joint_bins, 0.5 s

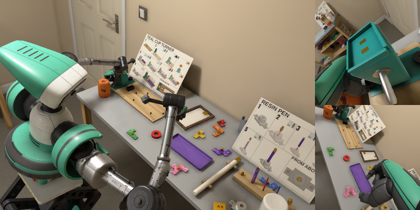R joints 110 89 -64 119 110 -85 1, 395 -299 307, 0 -1 -100, 82 58 0, 23, tips 15 21 124, 15 73 125, 6 43 74, -10 41 66, -21 39 60. L joints 103 34 -116 52 75 -90 115, 624 412 33, -2 -2 -100, 11 -99 2, 6, tips -1 -31 125, 32 -58 125, 6 -44 69, -10 -42 62, -21 -40 56. Torso joints 224. Base. Camera -265 -870 1068, 57 56 -61, 73 -68 6

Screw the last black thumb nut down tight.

128 128 128 128 128 128 128 60 128 128 128 128 128 128 128 128 128 128 128 128 128 128 128 128 128 128 128 128 128 128 43 144 132 128 114 124 127 128 128 128 128 128 128 128 128 128 128 128 128 128
